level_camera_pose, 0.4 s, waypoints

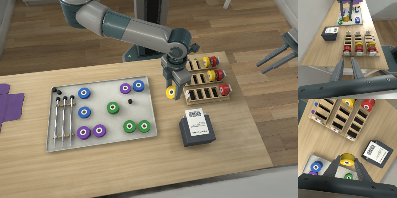R 114 662 352, 7 99 -11, 47 -13 -88, 55. L 499 620 450, -63 74 -22, -32 1 95, 28. Base. Camera 786, 2 90 43, 100 -2 0
R529665338507599489547487412055 L625655363437574478468501595028 B500500500

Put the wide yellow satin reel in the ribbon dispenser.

R559667345548588505527491404045
